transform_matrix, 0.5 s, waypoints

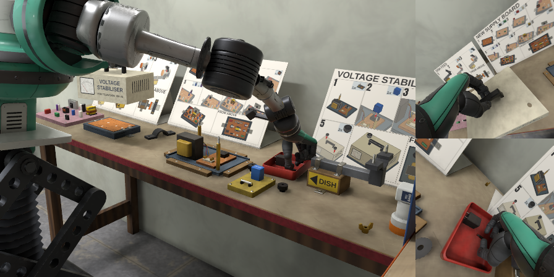R 604 -399 731, 1 -8 -100, 100 -2 1, 5, tips 18 33 106, 18 62 108, 7 44 74, -10 41 65, -21 39 59. L 449 179 984, -1 0 -100, -98 -19 1, 8, tips 15 -36 124, 24 -59 125, 8 -59 126, -9 -34 65, -21 -40 53. Base. Camera -419 -915 1192, 73 60 -32, 64 -77 1
right matrix: 0.018 1.000 0.007 0.604 0.996 -0.017 -0.083 -0.399 -0.083 0.008 -0.996 0.731; gripper: 0.005; thumb: 0.018 0.033 0.106; index: 0.018 0.062 0.108; middle: 0.007 0.044 0.074; ring: -0.010 0.041 0.065; little: -0.021 0.039 0.059
left matrix: 0.195 -0.981 -0.005 0.449 -0.981 -0.195 0.000 0.179 -0.001 0.005 -1.000 0.984; gripper: 0.008; thumb: 0.015 -0.036 0.124; index: 0.024 -0.059 0.125; middle: 0.008 -0.059 0.126; ring: -0.009 -0.034 0.065; little: -0.021 -0.040 0.053
base: 0.000 0.000 0.000

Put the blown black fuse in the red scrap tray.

right matrix: 0.019 1.000 0.009 0.598 0.997 -0.018 -0.076 -0.383 -0.076 0.010 -0.997 0.885; middle: 0.007 0.044 0.075; ring: -0.010 0.040 0.066; little: -0.021 0.039 0.060
left matrix: 0.195 -0.981 -0.005 0.449 -0.981 -0.195 0.000 0.179 -0.001 0.005 -1.000 0.986; gripper: 0.000; thumb: 0.019 -0.067 0.108; index: 0.021 -0.043 0.118; middle: 0.006 -0.045 0.118; ring: -0.009 -0.034 0.066; little: -0.021 -0.040 0.052
